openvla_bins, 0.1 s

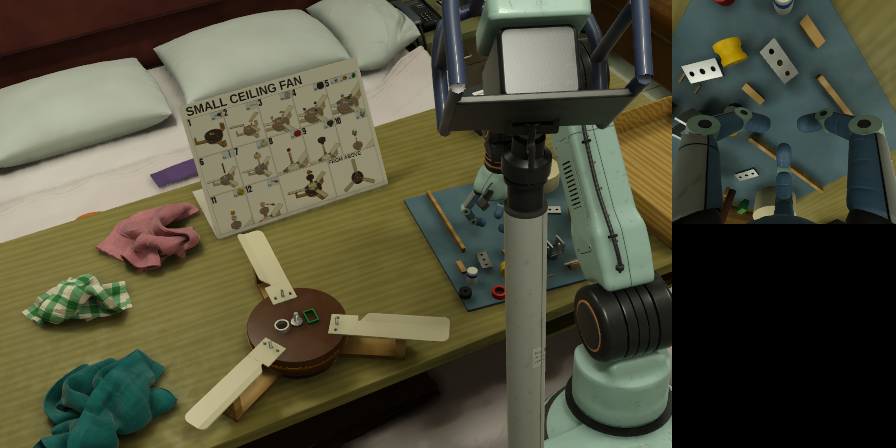R 330 1 1857, 4 78 62, -54 -51 67, 33, tips 0 -25 133, 21 12 133, -21 12 132. Base. Camera 1290, -6 -76 -65

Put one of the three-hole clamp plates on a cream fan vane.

145 122 140 129 135 133 60 128 128 128 128 128 128 128 128 128 128 128 128
